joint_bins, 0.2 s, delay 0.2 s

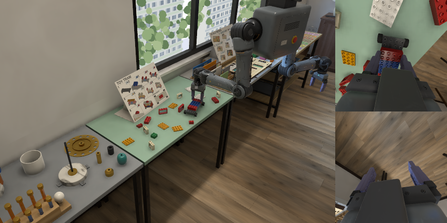R joints -2 -3 96 97 31 -95 -22, -55 -603 77, 0 0 -100, -97 26 0, 94. L joints -15 -2 7 107 -10 -92 -57, 343 271 67, 0 0 -100, -87 -50 0, 57. Torso joints 564. Base. Camera -960 1433 1080, 69 -48 -54, -57 -82 0

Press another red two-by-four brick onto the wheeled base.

128 128 128 128 128 128 128 255 126 128 127 126 128 131 129 127 128 128 128 128
